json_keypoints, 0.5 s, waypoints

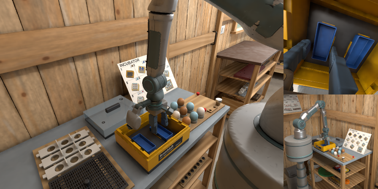R 425 191 891, 0 0 -100, -33 94 0, 57. Base. Camera -115 449 1420, 82 -30 -49, -37 -93 -5
{"arm": {"points": [425.3, 191.1, 1011.0, 437.8, 154.8, 890.9, 412.7, 227.5, 891.0]}, "base": [0.0, 0.0, 0.000]}

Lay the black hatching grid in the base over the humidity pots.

{"arm": {"points": [405.6, 235.3, 1072.6, 417.9, 199.0, 952.6, 392.8, 271.6, 952.6]}, "base": [0.0, 0.2, 0.000]}
